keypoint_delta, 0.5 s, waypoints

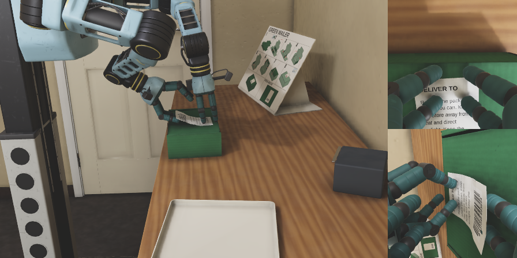R -54 406 1312, 83 56 0, -56 83 0, 61, tips 19 -39 131, 19 39 131, -19 39 131, -19 -38 131. L 26 439 1313, 14 99 0, 1 0 -100, 20, tips 18 18 132, 19 -18 131, -19 -18 131, -19 17 131. Base. Camera 534, -2 34 94, 100 5 0

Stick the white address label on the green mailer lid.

R500501500500498500500498500t500500500i500500499m500500500r500500500 L501508500497501497497500506t500500500i500500500m500501500r500501501 B500500500
